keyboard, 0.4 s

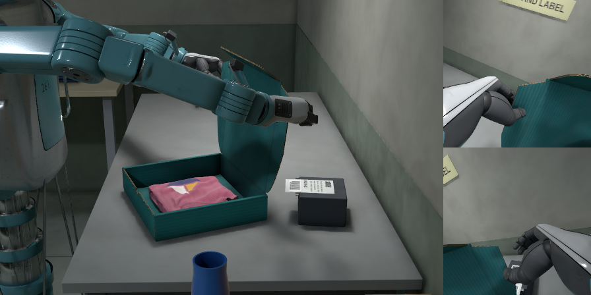R 139 403 1259, 8 50 86, 100 0 -9, 44, tips 14 18 124, 22 76 125, 4 76 125. L 2 427 1627, 50 50 -71, -82 0 -57, 0, tips 17 -42 123, 22 -53 125, 4 -53 123. Base. Camera 681, 0 35 94, 100 1 0

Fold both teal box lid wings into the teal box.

R> d1 f11 w28 x5 thumb 1 2 0 index -1 -2 0 middle 0 -2 0
